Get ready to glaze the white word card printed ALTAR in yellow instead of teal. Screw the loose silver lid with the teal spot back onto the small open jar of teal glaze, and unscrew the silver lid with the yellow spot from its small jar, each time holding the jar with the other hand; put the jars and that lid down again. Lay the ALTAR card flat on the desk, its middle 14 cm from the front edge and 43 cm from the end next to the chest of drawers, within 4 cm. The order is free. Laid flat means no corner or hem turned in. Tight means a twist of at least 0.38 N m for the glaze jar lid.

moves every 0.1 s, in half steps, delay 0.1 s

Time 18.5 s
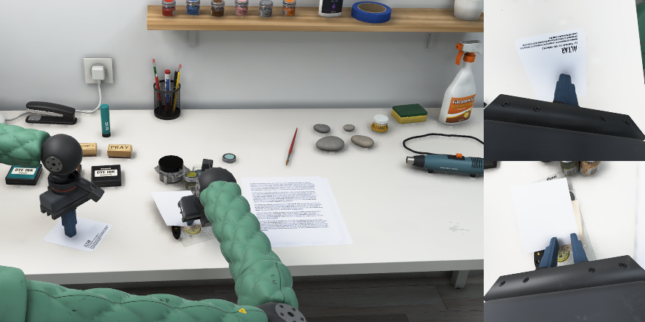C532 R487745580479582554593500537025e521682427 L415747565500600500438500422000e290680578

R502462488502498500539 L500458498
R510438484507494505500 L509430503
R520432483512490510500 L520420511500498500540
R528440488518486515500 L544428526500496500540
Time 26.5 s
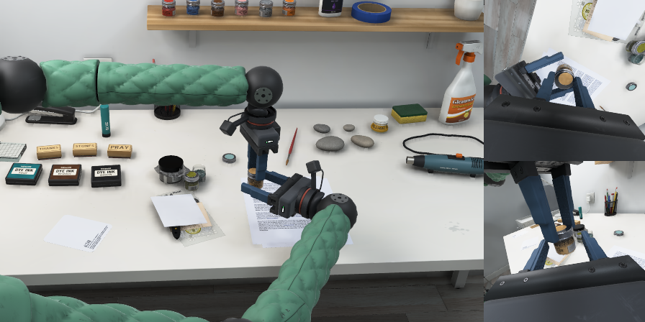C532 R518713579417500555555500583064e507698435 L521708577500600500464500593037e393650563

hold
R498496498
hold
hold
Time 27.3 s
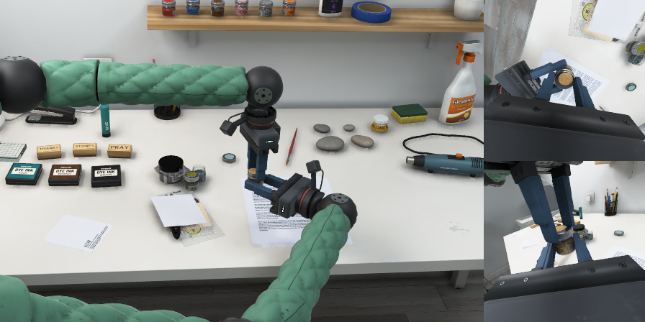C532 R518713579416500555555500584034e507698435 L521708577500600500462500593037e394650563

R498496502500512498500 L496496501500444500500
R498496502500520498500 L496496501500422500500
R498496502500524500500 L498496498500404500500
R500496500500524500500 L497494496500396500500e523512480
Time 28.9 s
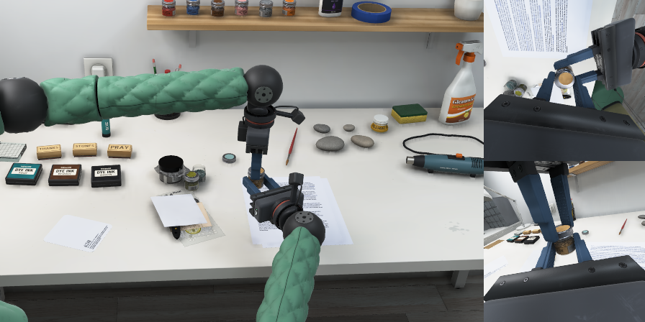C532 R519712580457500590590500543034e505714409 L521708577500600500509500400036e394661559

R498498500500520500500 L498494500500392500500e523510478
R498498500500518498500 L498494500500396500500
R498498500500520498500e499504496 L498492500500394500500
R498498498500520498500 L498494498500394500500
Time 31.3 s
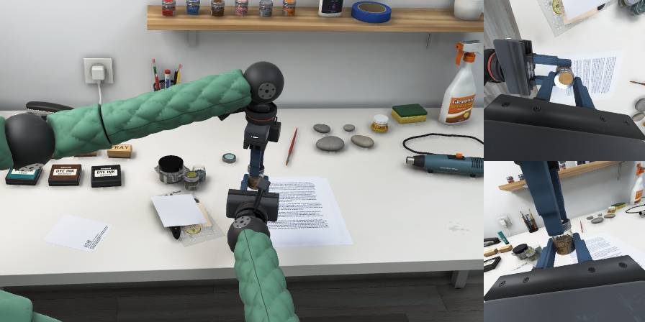C532 R521713580509500600600500491034e522694400 L520704578499600500524500597036e399674550

L476484554500520500500
L472510569500528498500e497470519
L472538573500532498500
L474560567500534500500
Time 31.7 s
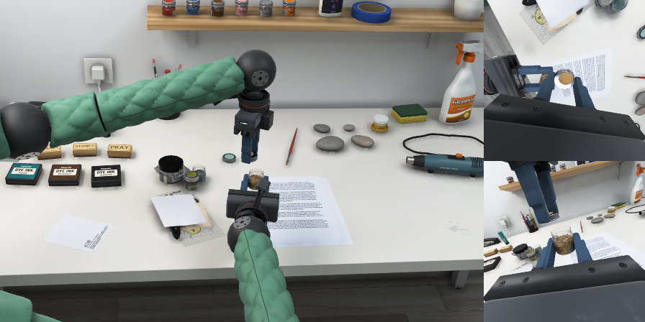C532 R521713580509500600600500491034e522694400 L516706591500600500541500591036e395670555

L476572556500532500500
L477576552502532498500
L479574550502532498500
L479576546500532500500
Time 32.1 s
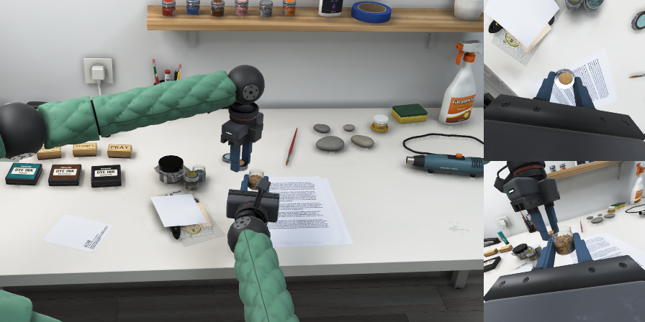C532 R521713580509500600600500491034e522694400 L511723603500600500562500578036e393673555

L482574539500530500500
L487572524502526500500
L491566509502524500500
L494550501500518498500
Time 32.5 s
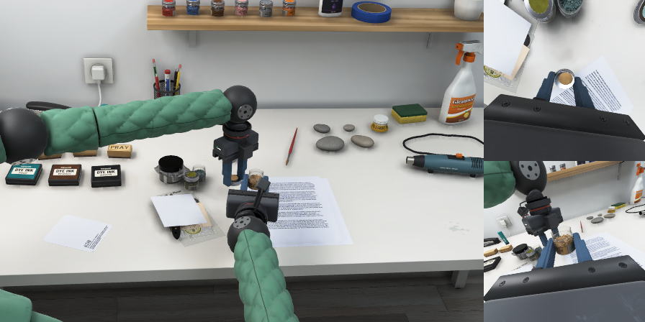C532 R521713580509500600600500491034e522694400 L509739609499600500577501564036e395675553

L494536499500510498500
L493526497
L495520497500502500512
L497508496
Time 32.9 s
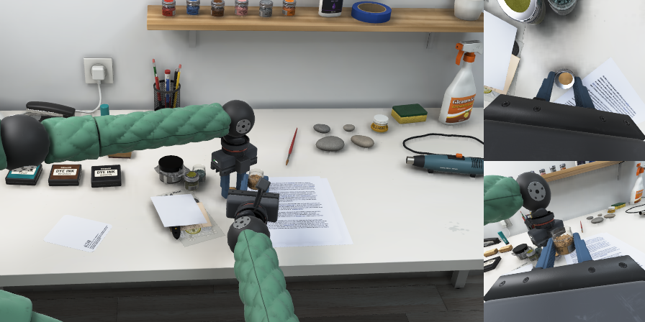C532 R521713580509500600600500491034e522694400 L509746610500600500580500560036e396677551

hold
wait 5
L496494499
hold
hold
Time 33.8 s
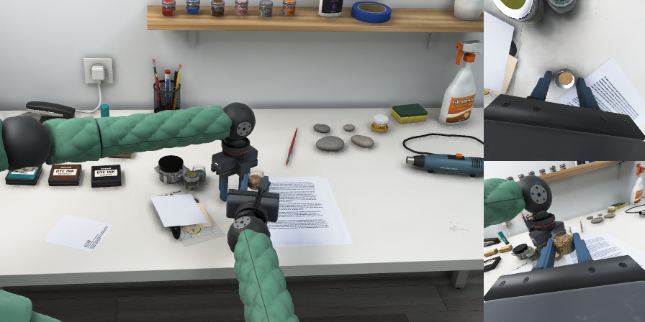C532 R521713580509500600600500491034e522694400 L509747610500600500580500560048e396677551

hold
L496480499
L496462499e523468494
L497438496500502500500
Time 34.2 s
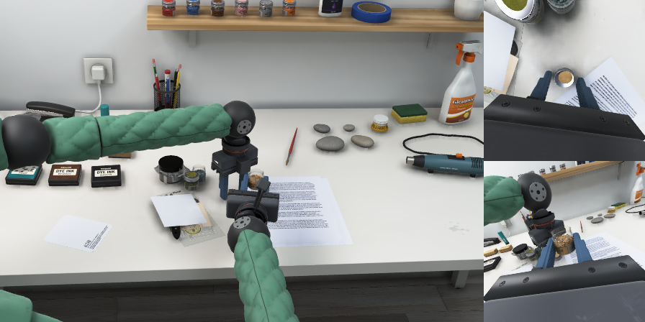C532 R521713580509500600600500491034e522694400 L509744610500600500580500560048e395676552

L499422492500504500500
L503412479500512500500
L509412466500522500500
L516414455500530498500
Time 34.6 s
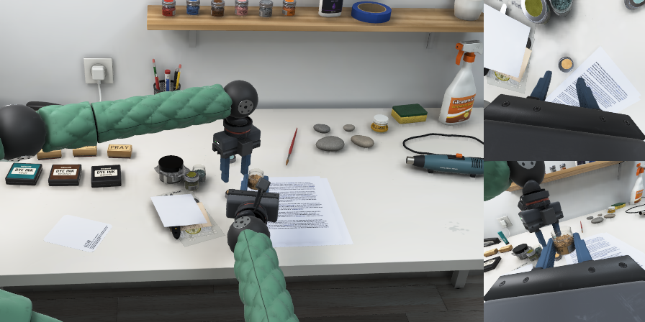C532 R521713580509500600600500491034e522694400 L510727606499600500585500552048e393672556

L515420449500534500500e522468497
L514424447498536500500e524464496
L515422449498536500500
L516428445500536500500
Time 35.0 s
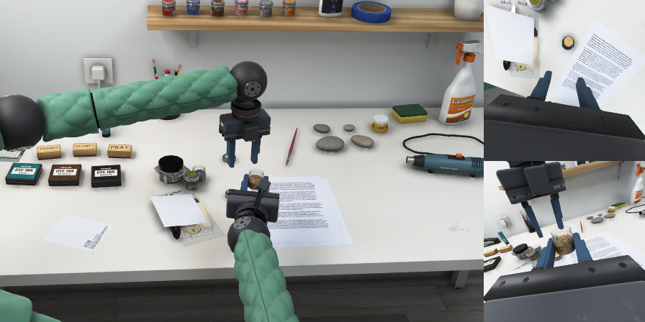C532 R521713580509500600600500491034e522694400 L514711595500600500596500529048e393668558

L515440441500534500500
L519464435498532500500
L521486434498530500500
L516508445500522500500
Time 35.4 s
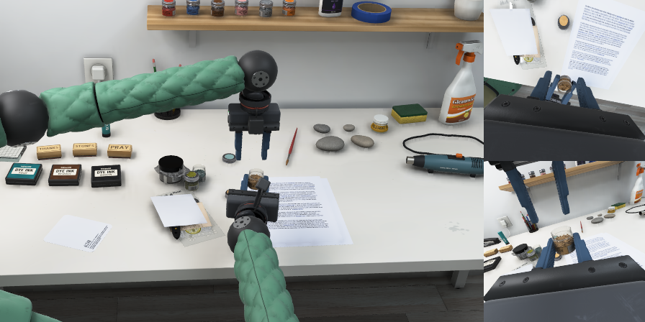C532 R521713580509500600600500491034e522694400 L519703582500600500600500505048e396666556

L509518462500514500500
L502524484500508500500
L497522494
L496514499
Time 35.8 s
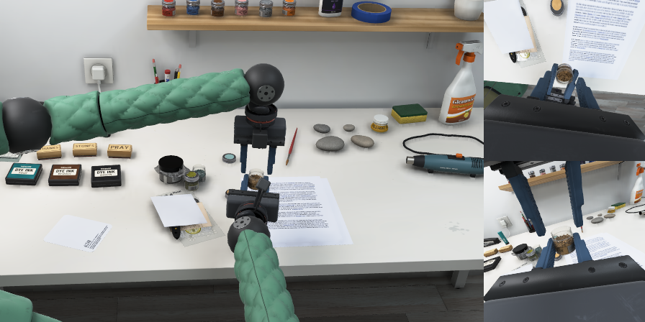C532 R521713580509500600600500491034e522694400 L521708577499600501600501497048e396669554

hold
hold
L498496498500500498476
hold
L496496501
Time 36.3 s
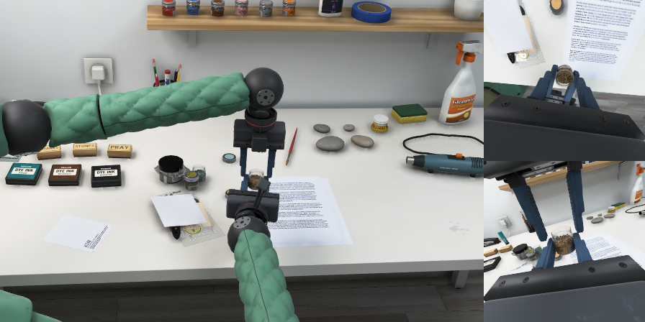C532 R521713580509500600600500491034e522694400 L521709577500600500600500497048e396670554

hold
hold
hold
hold
L496496499500500500490
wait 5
R496494501500500500530
hold
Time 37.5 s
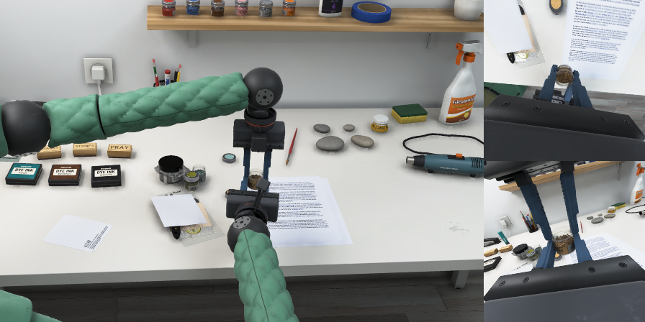C532 R521713580509500600600500491034e522694400 L521709577500600500600500497032e396670554

hold
L498496500
hold
hold
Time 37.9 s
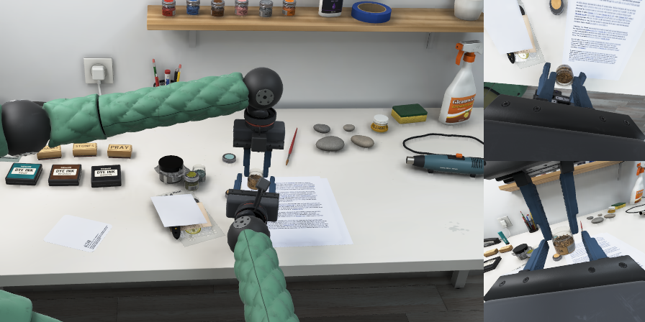C532 R521713580509500600600500491064e522694400 L521709577500600500600500497032e396670554

L497496507500502500500
L500494524500506500500
L499494545500514500500
L495496561500520500500
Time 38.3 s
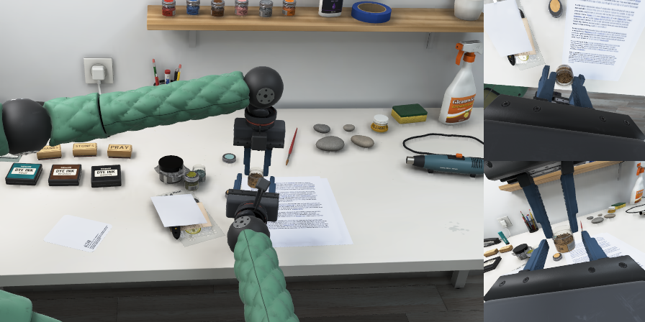C532 R521713580509500600600500491064e522694400 L521708581500600500600500494032e397667554

L483502573500524500500
L465512574500528500500e501476508
L446524573500530500500e480490517
L436526570500530498500
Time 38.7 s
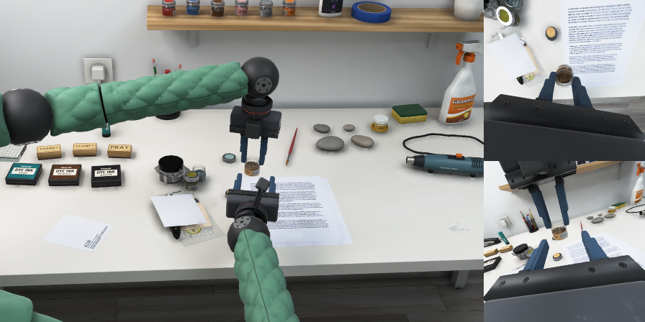C532 R521713580509500600600500491064e522694400 L516711596499600500597501475032e393664559

L429528569500530498500
L429532567500530500500
L438540560500530500500
L452550546500530500500
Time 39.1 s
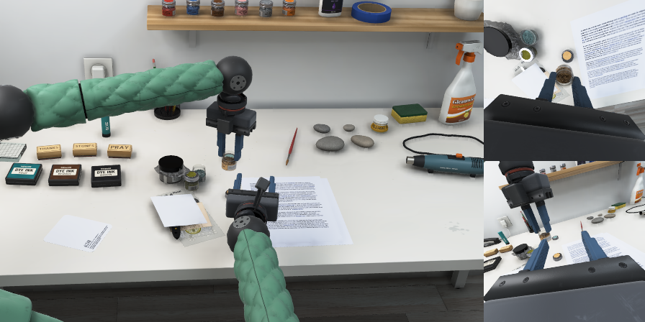C532 R521713580509500600600500491064e522694400 L502718611500600500589500454032e382668565

L466560529500528500500
R498494498 L484566513500526500500
L492562503500520502500
L498544498502512500500e533502479
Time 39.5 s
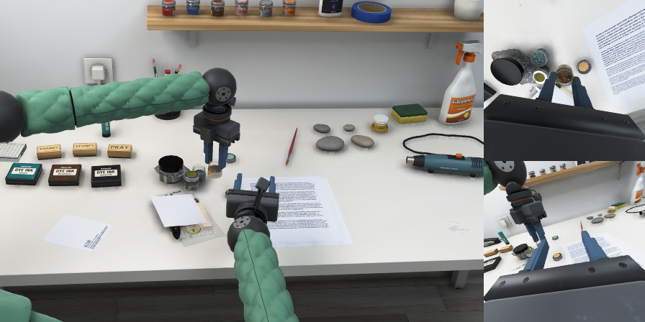C532 R521713580509500600600500491064e522694400 L497732616500600500578500437032e381672564

L497528496502506500500
L496522501
R496494501 L498516498500500500515
R496496501
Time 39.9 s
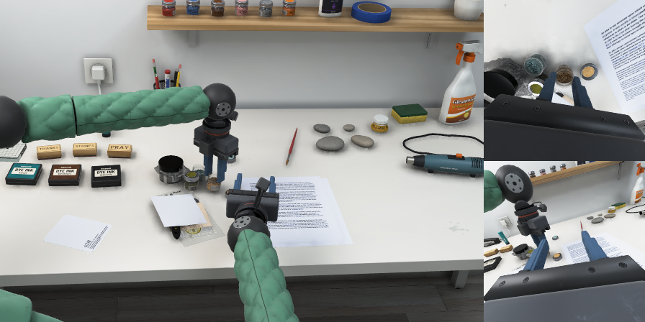C532 R521713580509500600600500491064e522694400 L497739616499600500575501434032e381673564

L496498499500500498500
hold
L496496499
hold
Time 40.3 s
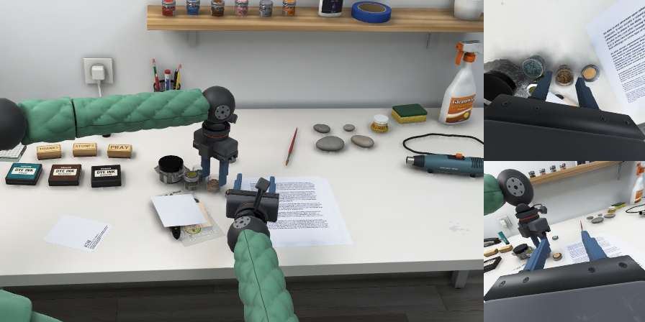C532 R521713580509500600600500491064e522694400 L497740616500600500575500434047e381674564

hold
L498496498
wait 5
R496492501
hold
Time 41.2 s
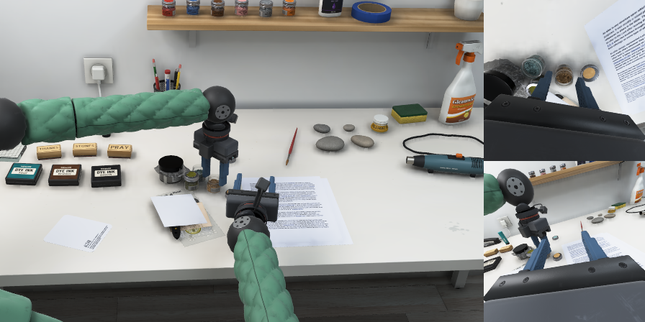C532 R521713580509500600600500491064e522694400 L497740616500600500575500434047e381674564

hold
R496496499
hold
L496494499
L496482499
L496468501500502500500
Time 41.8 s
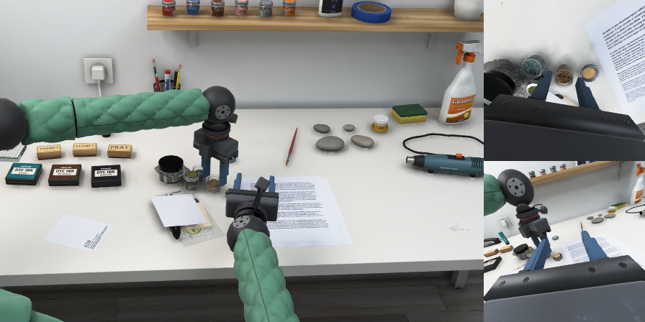C532 R521712580509500600600500491064e522694400 L497739616500600500575501434047e380674564

L498450500500510500500
L494438501500518500500
L478442517500524500500
L461452536500528500500
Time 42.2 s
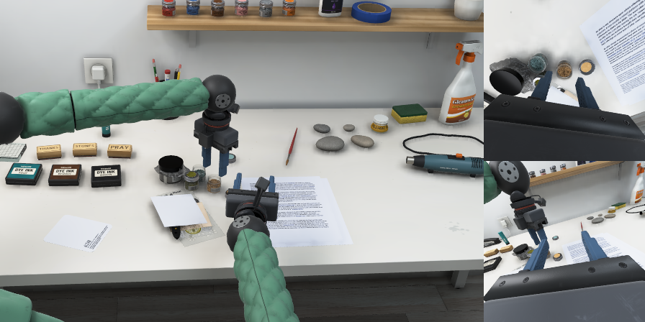C532 R521712580509500600600500491064e522694400 L496729617500600501569501428047e378670567

L454466543500526500500
R496494501 L457476539498524500500
L468484529498518500500
L479488519500512500500
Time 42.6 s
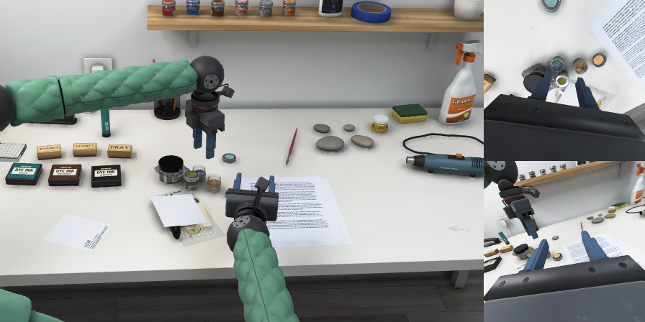C532 R521712580509500600600500491064e522694400 L488723625499600500554500416047e372667571

L485492510
hold
hold
hold
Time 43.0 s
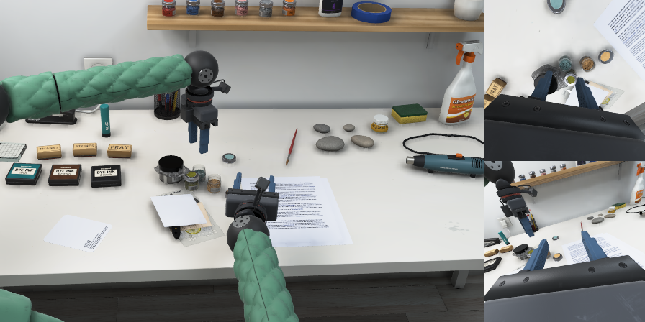C532 R521712580509500600600500491064e522694400 L486722627499600500551501414047e371667572

L498510498
L500528498e530502481
L500544498500500498500e530508481
L498552498
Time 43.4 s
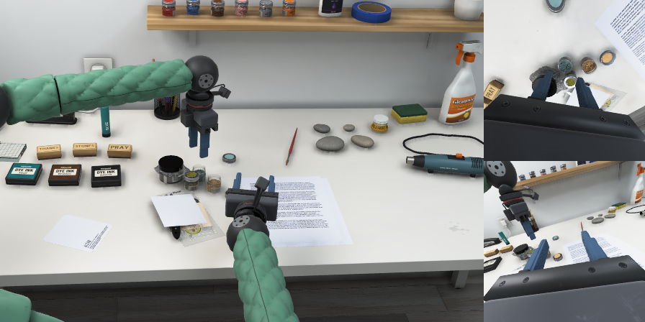C532 R521712580509500600600500491064e522694400 L486728627500600500551500414047e371668571

L496550499
L498540498
L496528499
L496520499
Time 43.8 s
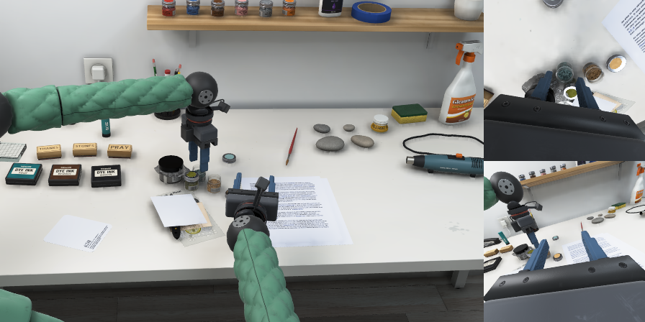C532 R521712580509500600600500491064e523693400 L486738627500600500551500414047e372672569

L498510498
hold
hold
L496496499500500500477
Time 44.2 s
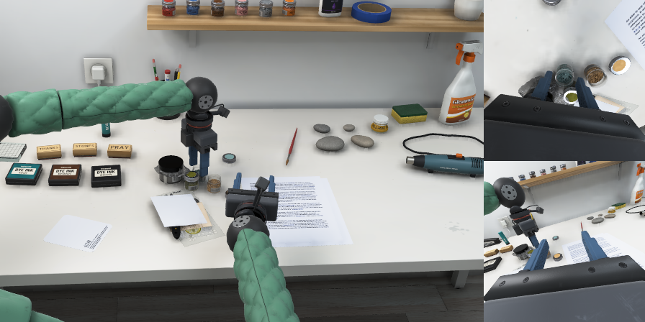C532 R521712580509500600600500491064e523693400 L486740627500600500551500414047e373673569

hold
hold
hold
hold
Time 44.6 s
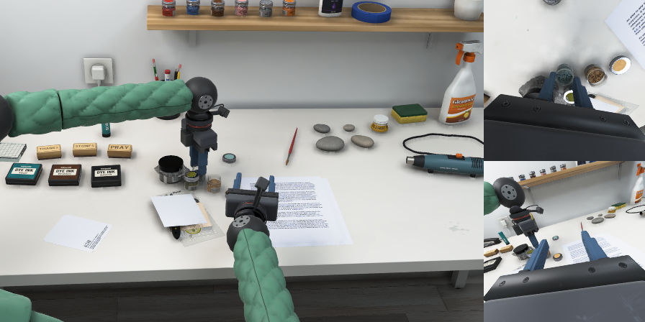C532 R521712580509500600600500491064e523694400 L486740627500600500551500414032e373673569

hold
L498480498
L498460498
L498436500500508498500
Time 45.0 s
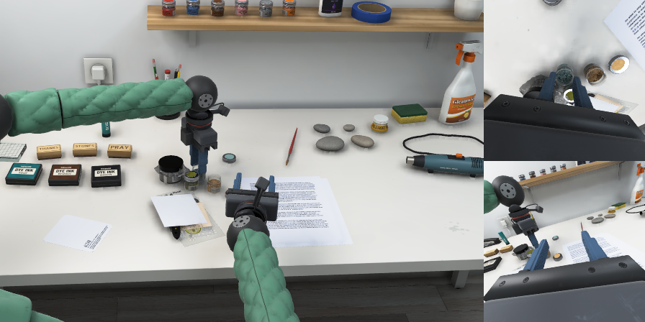C532 R521712580509500600600500491064e523694400 L486736627500600500551500414032e372672570

L499422496500516498500
L515418480500522500500
L535426460500524500500e547460489
L552446442500524500500
